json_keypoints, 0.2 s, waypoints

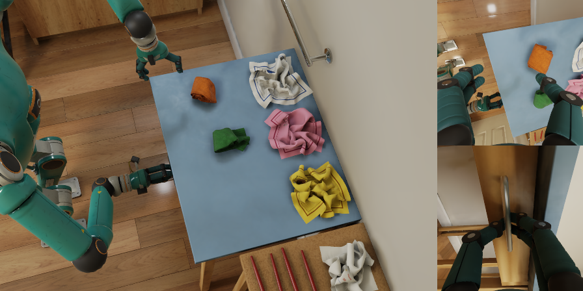R 512 -192 688, 100 1 -1, 1 -1 100, 0, tips 0 -9 144, 12 -1 144, -12 0 144. L 538 59 893, 20 -4 -98, 96 -20 21, 89, tips 0 54 146, 12 -53 147, -12 -53 147. Base. Camera 426 -761 2180, 15 38 -91, 96 -27 5
{"right": {"points": [391.9, -192.5, 688.9, 511.8, -191.6, 678.2, 512.0, -191.8, 698.2], "thumb": [0.0, -9.2, 143.9], "index": [11.5, -0.7, 143.7], "middle": [-11.5, -0.1, 143.5]}, "left": {"points": [513.3, 64.7, 1010.6, 590.0, 48.2, 904.7, 485.4, 70.4, 881.8], "thumb": [0.0, 53.6, 145.8], "index": [11.5, -52.9, 146.9], "middle": [-11.5, -52.8, 146.7]}, "base": [0.0, 0.0, 0.000]}

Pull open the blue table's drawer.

{"right": {"points": [376.4, -192.2, 690.1, 496.3, -191.1, 679.2, 496.4, -191.3, 699.2], "thumb": [0.0, 7.6, 135.1], "index": [11.5, -9.9, 138.4], "middle": [-11.5, -7.4, 139.6]}, "left": {"points": [511.9, 64.5, 1011.3, 589.0, 48.0, 905.6, 484.0, 70.3, 882.5], "thumb": [0.0, 53.6, 145.7], "index": [11.5, -52.8, 146.8], "middle": [-11.5, -52.9, 146.6]}, "base": [-0.2, 0.0, 0.000]}
